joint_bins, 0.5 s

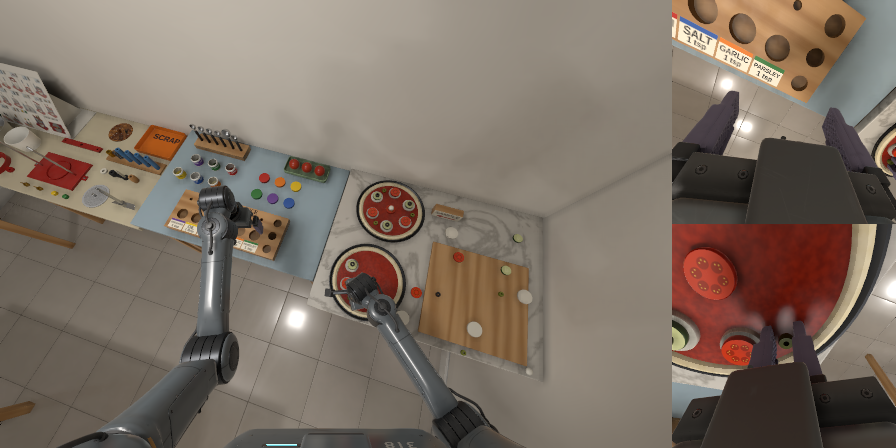R joints -9 3 -28 88 -8 -77 114, 306 -59 865, -1 7 -100, -98 -22 0, 21. L joints 14 2 6 84 3 -98 -9, 510 303 1007, 0 0 -100, 0 -100 0, 94. Torso joints 754. Base. Head 0 68. Camera 217 0 1782, 37 0 -93, 0 -100 0

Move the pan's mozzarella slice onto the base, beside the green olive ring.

109 133 142 164 128 111 126 160 128 128 128 128 128 128 128 255 128 128 128 128 128 128
